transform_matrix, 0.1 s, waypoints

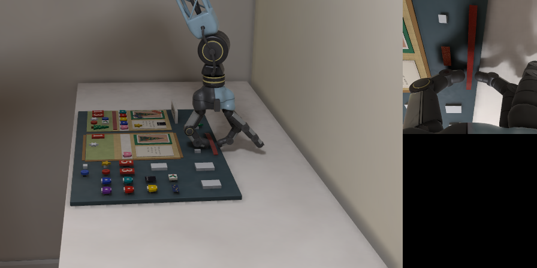R 760 126 872, 2 0 -100, 99 -13 2, 19, tips 0 -22 158, 30 123 159, 0 20 160, -30 124 157. Camera 249 -1532 1542, 26 90 -34, 96 -27 3
matrix: 0.129 0.991 0.025 0.760 0.992 -0.129 -0.004 0.126 -0.001 0.025 -1.000 0.872; gripper: 0.019; thumb: 0.000 -0.022 0.158; index: 0.030 0.123 0.159; middle: 0.000 0.020 0.160; ring: -0.030 0.124 0.157

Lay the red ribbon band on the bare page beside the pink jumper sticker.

matrix: 0.129 0.991 0.027 0.760 0.992 -0.129 -0.004 0.125 0.000 0.027 -1.000 0.867; index: 0.030 0.125 0.156; middle: 0.000 0.021 0.160; ring: -0.030 0.125 0.158
